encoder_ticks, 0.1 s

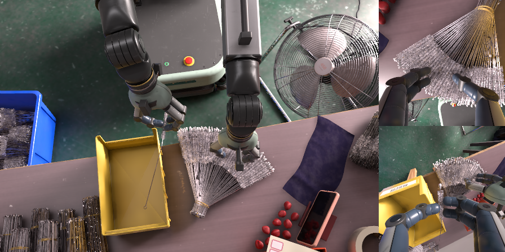R joints -5 89 144 11 -68 -73, 695 -71 894, 35 21 -92, 19 94 28, 3, tips 0 -11 129, 12 10 131, -12 8 130. L joints -7 81 272 -1 -74 85, 760 90 782, 13 0 -99, -20 -98 -3, 41, tips 0 29 146, 12 -29 147, -12 -29 147. Torso joints 619. Camera 965 -52 1717, -30 4 -95, 14 99 0
1992,3059,144,2172,1278,1216,3,0,-11,129,12,10,131,-12,8,130,1971,2973,272,2035,1204,3017,41,0,29,146,12,-29,147,-12,-29,147,619

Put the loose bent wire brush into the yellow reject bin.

2062,3066,162,2242,1240,1211,0,0,-8,127,12,5,128,-12,5,128,1969,2968,273,2030,1210,3021,46,0,33,146,12,-29,147,-12,-30,147,619
